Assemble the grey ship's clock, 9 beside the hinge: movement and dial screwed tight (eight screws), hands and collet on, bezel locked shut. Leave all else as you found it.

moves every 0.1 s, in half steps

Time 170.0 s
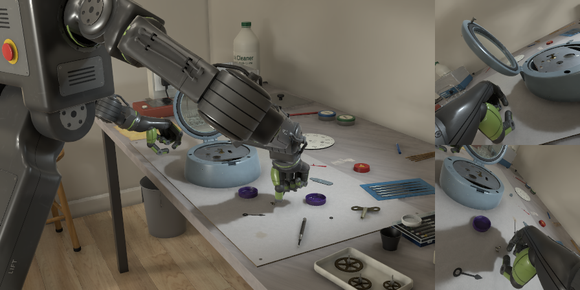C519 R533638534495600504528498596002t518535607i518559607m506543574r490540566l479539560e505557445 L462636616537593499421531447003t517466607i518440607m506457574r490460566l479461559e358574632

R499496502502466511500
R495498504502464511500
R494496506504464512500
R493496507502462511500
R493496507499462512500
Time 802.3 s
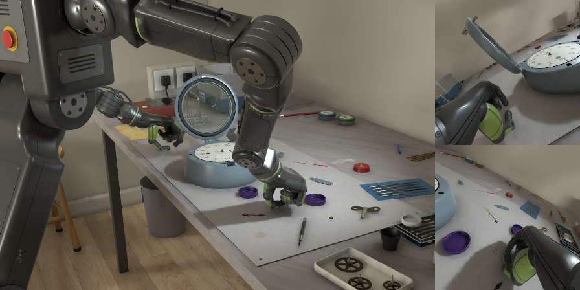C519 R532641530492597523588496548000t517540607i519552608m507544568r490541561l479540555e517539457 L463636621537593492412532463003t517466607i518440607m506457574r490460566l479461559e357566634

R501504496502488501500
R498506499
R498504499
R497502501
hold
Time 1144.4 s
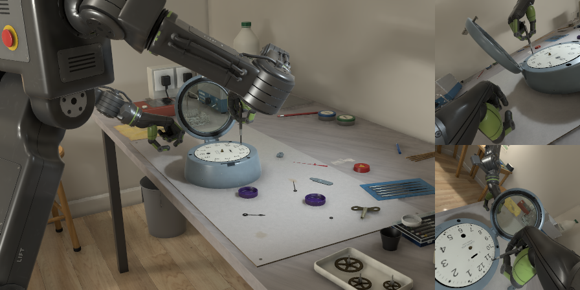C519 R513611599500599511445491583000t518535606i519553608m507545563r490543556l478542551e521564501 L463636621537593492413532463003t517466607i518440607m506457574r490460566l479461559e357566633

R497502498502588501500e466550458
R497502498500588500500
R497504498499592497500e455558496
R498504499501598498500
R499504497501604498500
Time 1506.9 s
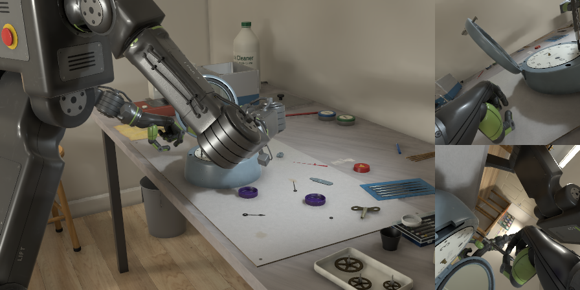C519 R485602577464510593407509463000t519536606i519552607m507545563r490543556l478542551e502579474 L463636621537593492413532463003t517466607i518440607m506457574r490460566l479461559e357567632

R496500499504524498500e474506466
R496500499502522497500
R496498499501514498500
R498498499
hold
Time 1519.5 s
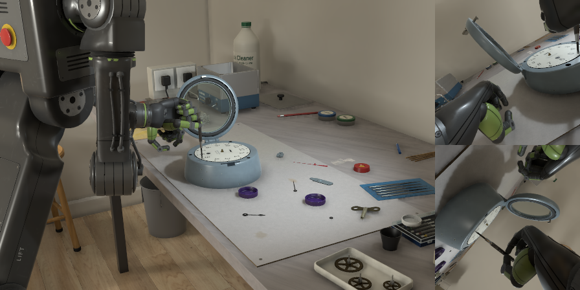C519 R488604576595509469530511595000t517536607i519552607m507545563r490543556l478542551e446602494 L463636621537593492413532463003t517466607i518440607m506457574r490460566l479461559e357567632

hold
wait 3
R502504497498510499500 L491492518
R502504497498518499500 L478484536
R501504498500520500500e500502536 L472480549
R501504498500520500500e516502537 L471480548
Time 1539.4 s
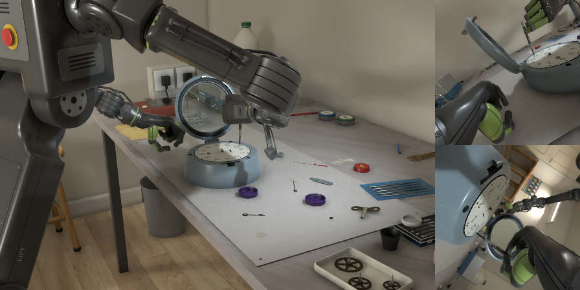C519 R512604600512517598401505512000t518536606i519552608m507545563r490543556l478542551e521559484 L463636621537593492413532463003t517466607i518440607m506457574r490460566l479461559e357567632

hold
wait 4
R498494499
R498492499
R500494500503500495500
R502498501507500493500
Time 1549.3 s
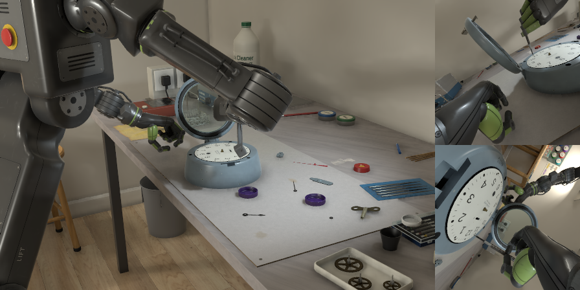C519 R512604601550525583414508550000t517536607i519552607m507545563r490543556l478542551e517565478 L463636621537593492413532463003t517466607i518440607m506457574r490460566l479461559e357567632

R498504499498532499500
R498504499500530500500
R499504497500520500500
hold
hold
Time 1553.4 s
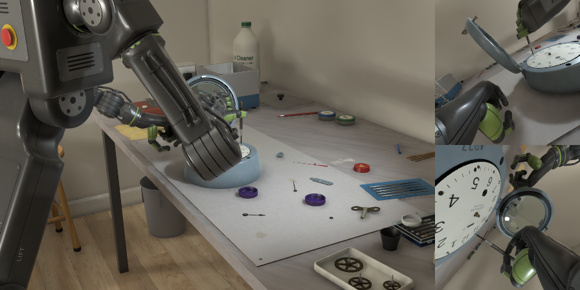C519 R514604600581520555443509581000t518536607i519552607m507545563r490543556l478542551e495587479 L463636621537593492413532463003t517466607i518440607m506457574r490460566l479461559e357567632

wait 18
Ri504485488
hold
hold
R498504499500512500500
R497504501500524500500
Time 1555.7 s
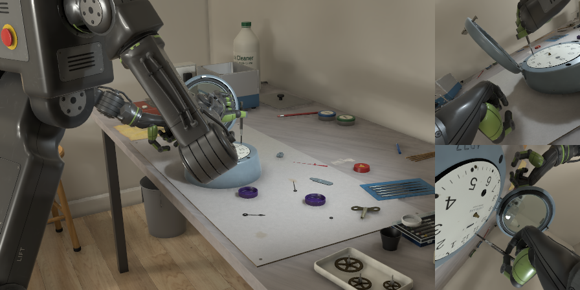C519 R514604600584520550447508585000t518536607i519552607m507545563r490543556l478542551e493589480 L463636621537593492413532463003t517466607i518440607m506457574r490460566l479461559e357567632

R497504501500530500500
R498502499498530499500e448532530
R498502499497530501500
R500502500500530500500
R500502500500530500500
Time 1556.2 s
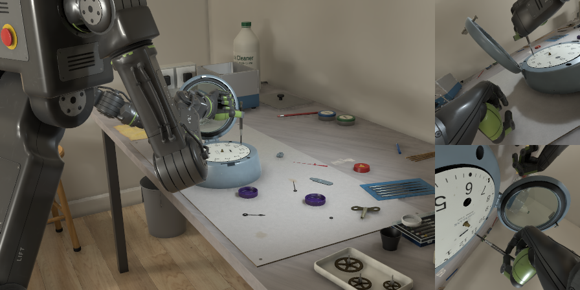C519 R514604600595520526472509596000t518536607i519552607m507545563r490543556l478542551e479597488 L463636621537593492413532463003t517466607i518440607m506457574r490460566l479461559e357567632

R501502498500530500500
R499502497500520500500
hold
hold
hold
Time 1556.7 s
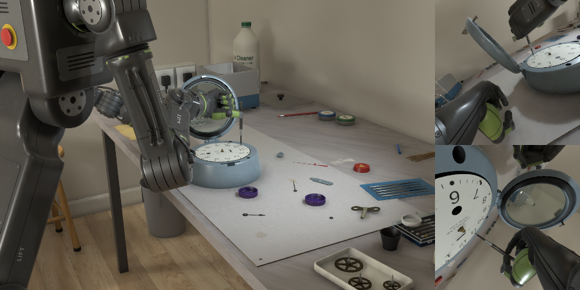C519 R515604599597520515483509598000t518536607i519552607m507545563r490543556l478542551e472600494 L463636621537593492413532463003t517466607i518440607m506457574r490460566l479461559e357567632

hold
hold
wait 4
R500504500500510500500
R500506500500520500500
R500506500500524500500e480506537
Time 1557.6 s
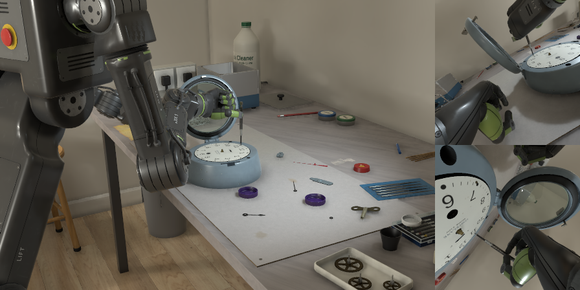C519 R515604599598519508490509599000t518536607i519552607m507545563r490543556l478542551e469601497 L463636621537593492413532463003t517466607i518440607m506457574r490460566l479461559e357567632

R500506500499524502500e497500537
R500506500499524502500e503498538
R500504500500524500500e506498538
hold
R501504496500506500500
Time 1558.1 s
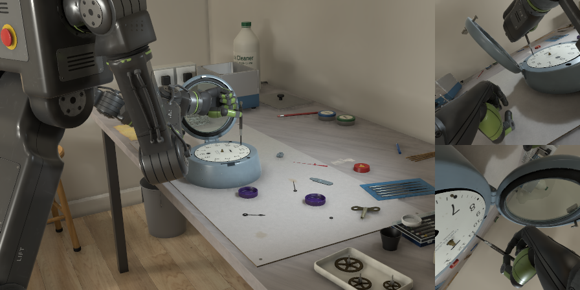C519 R515604599598519490509509599000t518536607i519552607m507545563r490543556l478542551e469601506 L463636621537593492413532463003t517466607i518440607m506457574r490460566l479461559e357567632

hold
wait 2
Rt502514493
hold
hold
R501504498499510502500e505496518
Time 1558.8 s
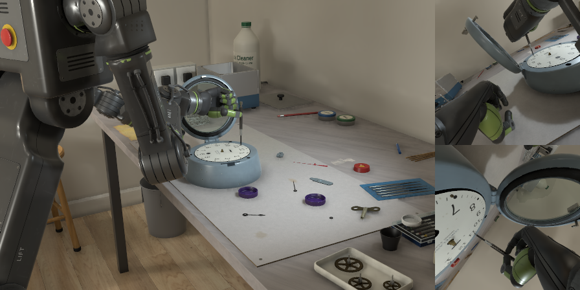C519 R515604599597520489510508599000t517536607i519552607m507545563r490543556l478542551e469601506 L463636621537593492413532463003t517466607i518440607m506457574r490460566l479461559e357567632

R500504500499520502500e510494536
R500506500500524500500e510492543
R501504498498524499500e508492542
R501504498498524499500
R501504498500524500500
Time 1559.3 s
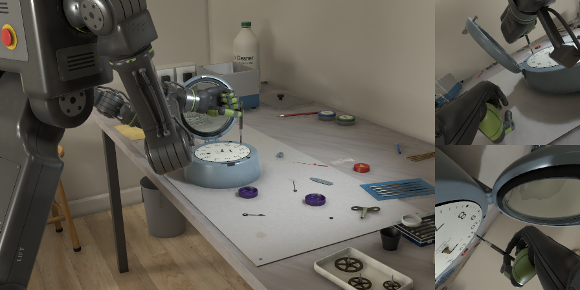C519 R515604599593519470529509595000t517536607i519552607m507545563r490543556l478542551e471599516 L463636621537593492413532463003t517466607i518440607m506457574r490460566l479461559e357567632

hold
R499504497499506502500
hold
hold
R501504496
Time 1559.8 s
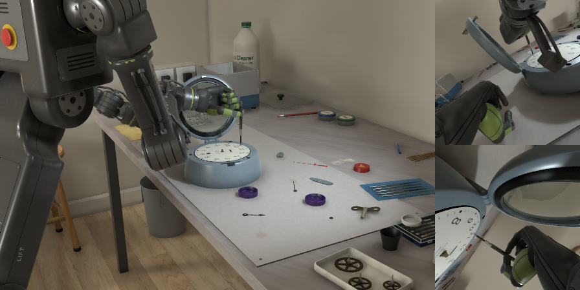C519 R515604598591520463535509593000t517536607i519552607m507545563r490543556l478542551e469598519 L463636621537593492413532463003t517466607i518440607m506457574r490460566l479461559e357567632

hold
hold
R501500496500492500500
R501496496500486500500
R501492496500486500500
R499488497500490500500
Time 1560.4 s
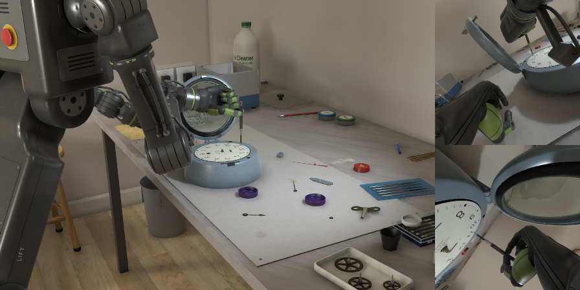C519 R515603599594520471527509596000t518536607i519552608m507545563r490543556l478542551e471599515 L463636621537593492413532463003t517466607i518440607m506457574r490460566l479461559e357567632

R499486497
R499486497
R499488497
hold
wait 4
R502498497
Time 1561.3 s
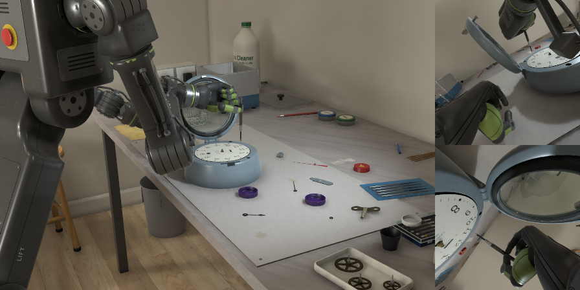C519 R515601598594520472526510596000t518536607i519552608m507545563r490543556l478542551e471599515 L463636621537593492413532463003t517466607i518440607m506457574r490460566l479461559e357567632

hold
hold
hold
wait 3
R492498490502478501500
R483496482502456501500e544498419
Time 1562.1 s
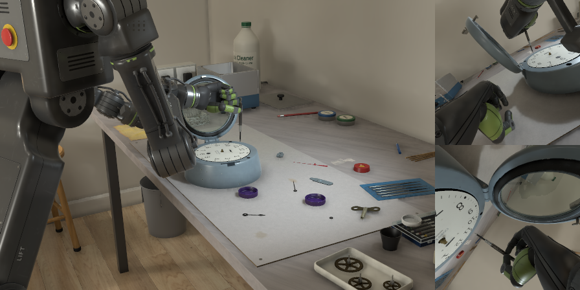C519 R514601598596520483515509598000t518536607i519552608m507545563r490543556l478542551e473599511 L463636621537593491413532463003t517466607i518440607m506457574r490460566l479461559e357567632

R479494477500448500500e559488405
R481494478501448498500
R480498479502446501500
R480498479502446501500
R480496479500448500500
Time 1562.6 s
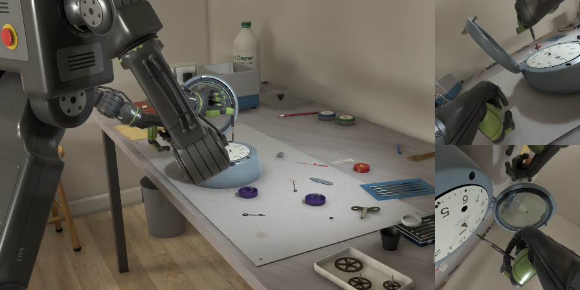C519 R508601594593520532466509594000t518536607i519552608m507545563r490543556l478542551e489592486 L463636621537593492413532463003t517466607i518440607m506457574r490460566l479461559e357567632

R482498481500448500500
R483498479502448501500
R483498479500448500500
R483496479500448500500
R484498480502448501500
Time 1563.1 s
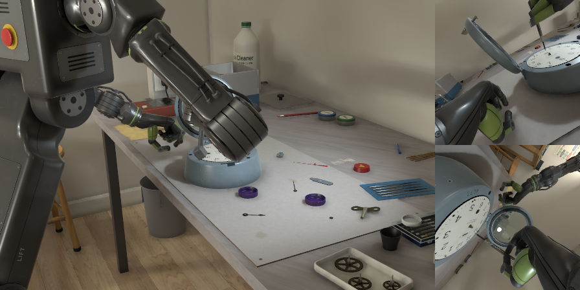C519 R502600591567520572426509567000t518536607i519552608m507545563r490543556l478542551e505574470 L463636621537593492413532463003t517466607i518440607m506457574r490460566l479461559e357567632

R484500480502448501500
R482498481500446500500
R482498481500446500500
R483498482500448500500
R482498483500448500500
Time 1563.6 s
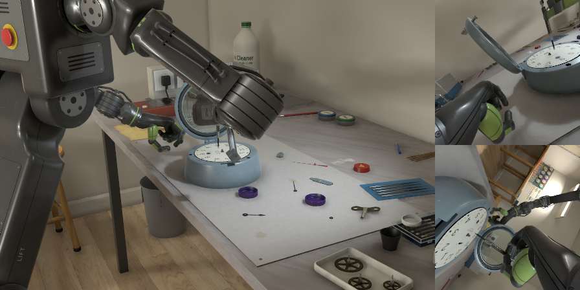C519 R496601586525520595403509523000t518536607i519552608m507545563r490543556l478542551e511563465 L463636621537593492413532463003t517466607i518440607m506457574r490460566l479461559e357567632

R482496483502446501500
R482498481502446501500
R482498481500446500500
R481498482500446500500
R481500482500448500500
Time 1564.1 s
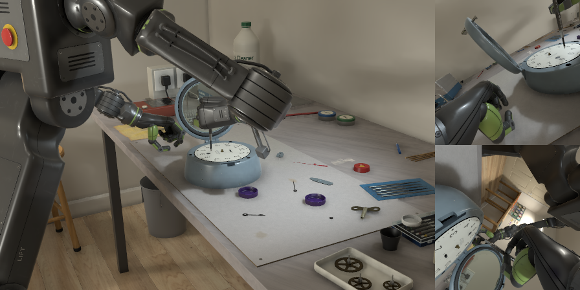C519 R490601581476520595404508474000t518536607i519552608m507545563r490543556l478542551e516562472 L463636621537593492413532463003t517466607i518440607m506457574r490460566l479461559e357567632

R482500483500448500500
R481498485500446500500
R481500485500446500500
R483500486500450500500
R488500489500468500500
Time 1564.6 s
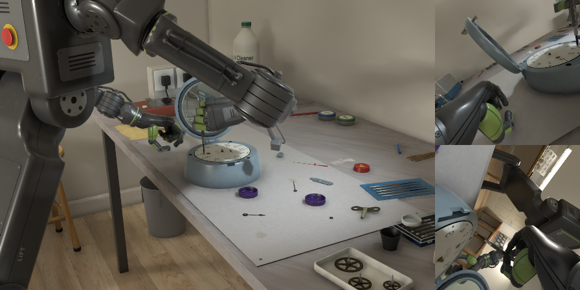C519 R485601577436519574426508433000t518536606i519552608m507545563r490543556l478542551e518566488 L463636621537593492413532463003t517466607i518440607m506457574r490460566l479461559e357567632

hold
hold
hold
hold
hold
R496498502
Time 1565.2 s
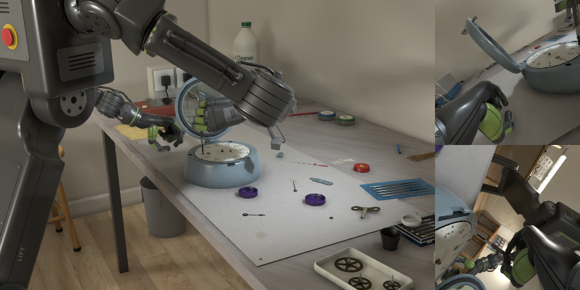C519 R485601576434520573427508432000t518536606i519552608m507545563r490543556l478542551e518566490 L463636621537593492413532463003t517466607i518440607m506457574r490460566l479461559e356567632

R495498504
hold
hold
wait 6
R499496497
hold
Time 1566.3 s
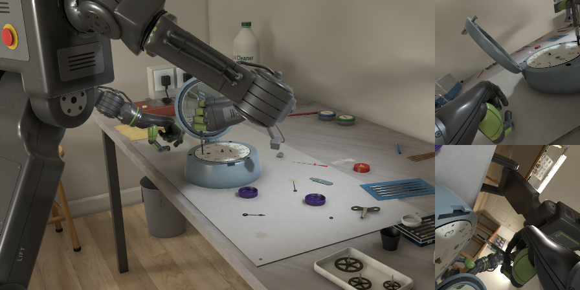C519 R484601577434520573427508432000t518536606i519552608m507545563r490543556l478542551e518567490 L463636621537593492413532463003t517466607i518440607m506457574r490460566l479461559e357567632

hold
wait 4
R499508497506496506500
R501518498509492511500
R499514497506494509500
R498502499
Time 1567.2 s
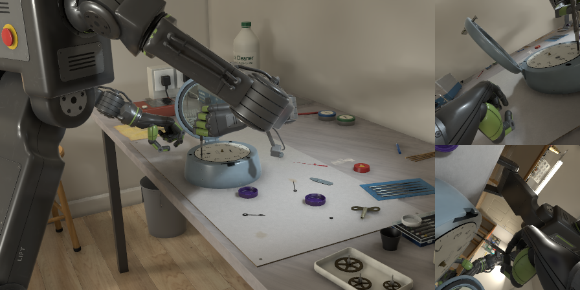C519 R485604576431513571429507430000t518536606i519552608m507545563r490543556l478542551e517569493 L463636621537593492413532463003t517466607i518440607m506457574r490460566l479461559e357567632

hold
hold
hold
hold
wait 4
R500500500500492500500
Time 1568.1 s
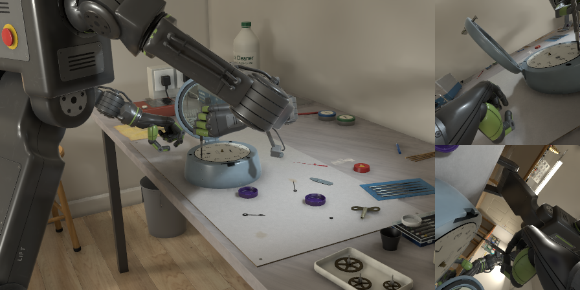C519 R485604576430513570430507429000t518536606i519552608m507545563r490543556l478542551e517569493 L463636621537593492413532463003t517466607i518440607m506457574r490460566l479461559e357567632

R502500501500486500500
R499500502501488498500
R498500499
R498500499500500500500
R499502497
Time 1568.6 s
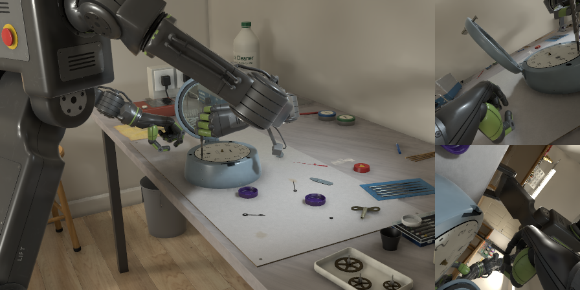C519 R485604576426513566435507425000t518536606i519552608m507545563r490543556l478542551e517570497 L463636621537593492413532463003t517466607i518440607m506457574r490460566l479461559e357567632

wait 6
R498500499
R498498499
hold
hold
hold
R497500501
R497502501
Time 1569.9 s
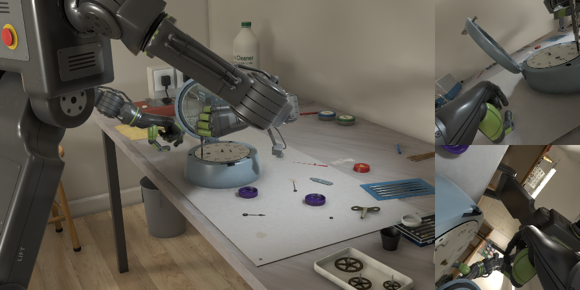C519 R485604576426513566435507425000t518536606i519552608m507545563r490543556l478542551e517570497 L463636621537593492413532463003t517466607i518440607m506457574r490460566l479461559e357567632

R498502499
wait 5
R498500499
R498496499
R500496500
hold
R497498501
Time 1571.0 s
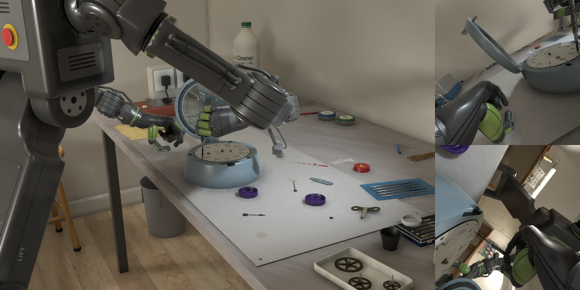C519 R485604577426513566435507425000t518536606i519552608m507545563r490543556l478542551e517570497 L463636621537593492413532463003t517466607i518440607m506457574r490460566l479461559e357567632

R497500501
R497502498
R498502496
hold
hold
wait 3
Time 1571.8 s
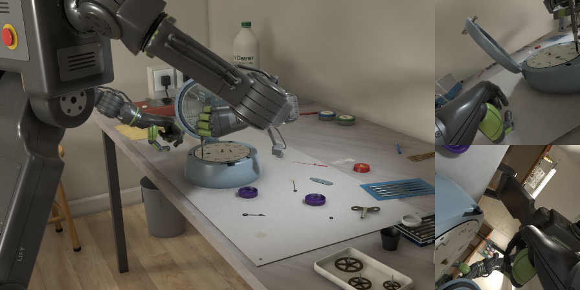C519 R485604577426512566435508425000t518536606i519552608m507545563r490543556l478542551e517570497 L463636621537593492413532463003t517466607i518440607m506457574r490460566l479461559e357567632

R499500497
R499496497
hold
hold
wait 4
R496498499
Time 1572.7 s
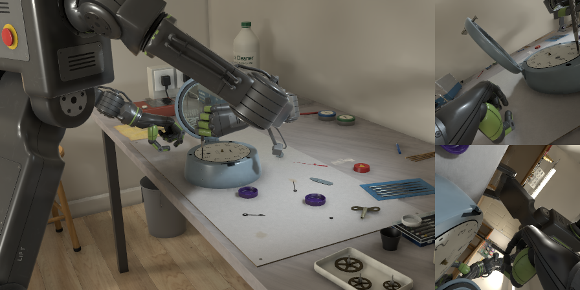C519 R485604576426513566435507425000t518536606i519552608m507545563r490543556l478542551e517570497 L463636621537593492413532463003t517466607i518440607m506457574r490460566l479461559e357567632

R496500499
hold
R498500499
R498502499
R498504499
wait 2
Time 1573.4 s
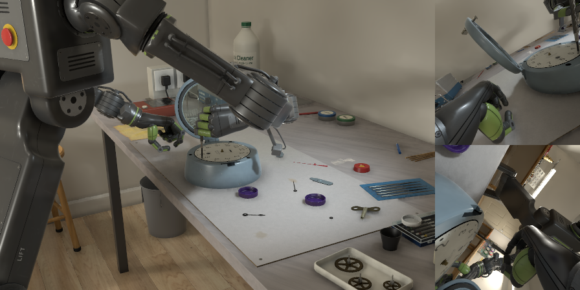C519 R485604577426512566435508425000t517536606i519552608m507545563r490543556l478542551e517570497 L463636621537593492413532463003t517466607i518440607m506457574r490460566l479461559e357567632

hold
hold
hold
hold
R498498499
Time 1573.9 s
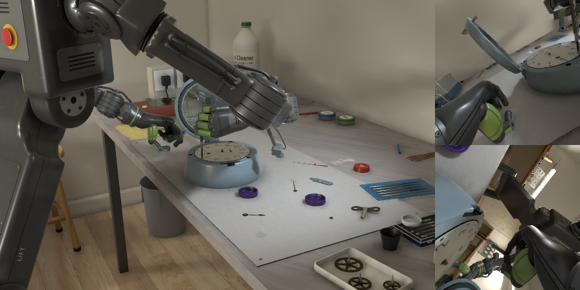C519 R485604577426512566435508425000t517537606i519552608m507545563r490543556l478542551e517570497 L463636621537593492413532463003t517466607i518440607m506457574r490460566l479461559e357567632

R498496499
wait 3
R498500499
R498502499
R498504499
hold
